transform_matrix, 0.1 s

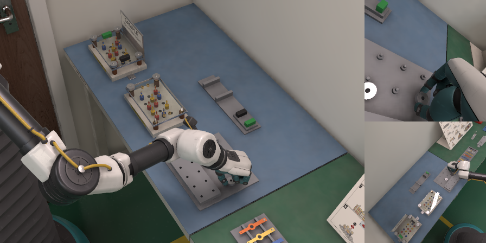R 363 -627 27, 0 0 -100, 81 -59 0, 8, tips 15 29 124, 15 62 126, 7 44 72, -10 40 64, -21 39 58. Base. Camera -387 -980 1145, 56 38 -74, 56 -83 -1
matrix: 0.589 0.808 -0.003 0.363 0.808 -0.589 0.000 -0.627 -0.001 -0.002 -1.000 0.027; gripper: 0.008; thumb: 0.015 0.029 0.124; index: 0.015 0.062 0.126; middle: 0.007 0.044 0.072; ring: -0.010 0.040 0.064; little: -0.021 0.039 0.058
base: 0.000 0.000 0.000

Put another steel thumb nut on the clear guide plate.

matrix: 0.589 0.808 -0.003 0.362 0.808 -0.589 0.001 -0.627 -0.001 -0.003 -1.000 0.041; gripper: 0.000; thumb: 0.016 0.040 0.122; index: 0.017 0.048 0.122; middle: 0.007 0.044 0.069; ring: -0.010 0.040 0.061; little: -0.020 0.039 0.056
